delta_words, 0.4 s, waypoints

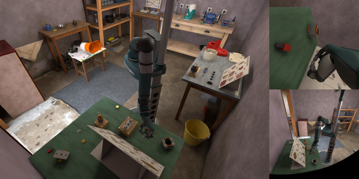R 77 828 464, -43 77 -47, 74 1 -67, 8, tips 18 30 107, 18 62 108, 6 44 66. Base. Camera 883, 1 67 75, 100 -2 0

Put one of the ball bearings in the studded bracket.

R left 67 up 74 away 24 cw 7 close 3t500501498i501497498m500500500 B500500500
